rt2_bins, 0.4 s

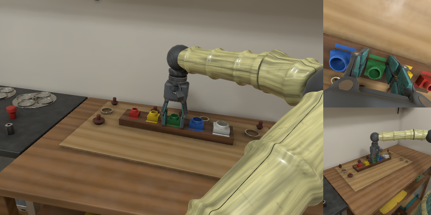R 778 -251 61, -1 0 -100, 4 100 -1, 55. Base. Camera 15 -314 461, 90 13 -42, 18 -98 7

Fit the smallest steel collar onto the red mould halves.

0 123 121 162 128 128 128 145 128 128 128
